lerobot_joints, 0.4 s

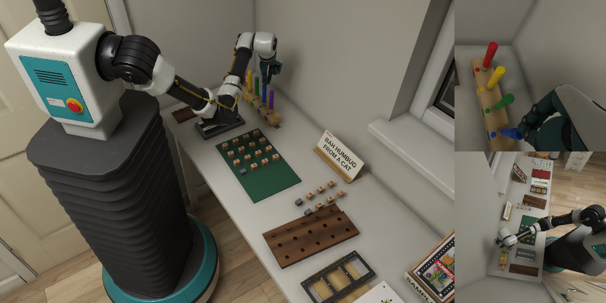R joints 23 27 86 25 -84 2, 510 -407 931, -20 1 -98, 98 -6 -20, 0, tips 14 44 123, 24 47 124, 6 51 125, -10 43 56, -22 41 51. Torso joints 439. Base. Camera -679 -666 1850, 63 24 -74, 29 -96 -7
{"j1.pos": 22.8, "j2.pos": 26.7, "j3.pos": 86.0, "j4.pos": 25.2, "j5.pos": -83.7, "j6.pos": 1.6, "grip.pos": 0, "thumb_x.pos": 13.8, "thumb_y.pos": 44.4, "thumb_z.pos": 123.2, "index_x.pos": 24.2, "index_y.pos": 46.9, "index_z.pos": 124.3, "middle_x.pos": 5.7, "middle_y.pos": 51.4, "middle_z.pos": 124.5, "ring_x.pos": -9.9, "ring_y.pos": 43.3, "ring_z.pos": 56.0, "little_x.pos": -22.2, "little_y.pos": 41.4, "little_z.pos": 51.2, "t1.pos": 439.0, "forward.pos": 0.0, "left.pos": 0.0, "turn_left.pos": 0.0}

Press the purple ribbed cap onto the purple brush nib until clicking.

{"j1.pos": 16.9, "j2.pos": 34.9, "j3.pos": 90.8, "j4.pos": 33.1, "j5.pos": -81.9, "j6.pos": 3.9, "grip.pos": 0, "thumb_x.pos": 16.0, "thumb_y.pos": 56.2, "thumb_z.pos": 119.1, "index_x.pos": 22.2, "index_y.pos": 43.9, "index_z.pos": 122.3, "middle_x.pos": 6.2, "middle_y.pos": 46.2, "middle_z.pos": 122.2, "ring_x.pos": -10.0, "ring_y.pos": 43.0, "ring_z.pos": 56.0, "little_x.pos": -21.9, "little_y.pos": 41.4, "little_z.pos": 51.3, "t1.pos": 439.4, "forward.pos": 0.1, "left.pos": 0.1, "turn_left.pos": 0.0}
